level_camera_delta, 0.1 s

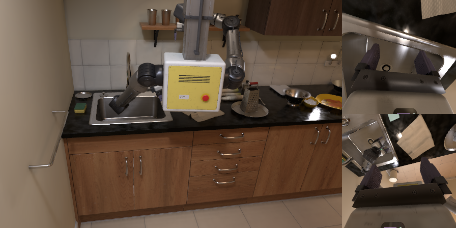R 100 389 1889, 0 100 0, 100 0 5, 94. L -37 794 1814, 33 94 6, 29 -4 -96, 85. Base. Camera 1724, 2 46 89, 100 -5 0

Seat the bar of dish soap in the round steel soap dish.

R500500500500500500500 L543495534503506496500
